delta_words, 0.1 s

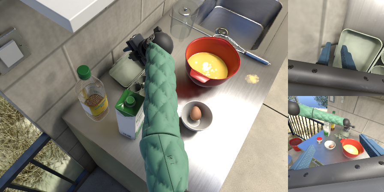R 602 317 298, -96 26 11, 1 -37 93, 110. L -36 668 573, -51 72 47, 58 69 -44, 26. Camera 1677, 3 87 49, 100 -4 0

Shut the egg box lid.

R right 1 down 1 away 1 tipaway 0 L left 5 down 20 away 7 tipnear 1
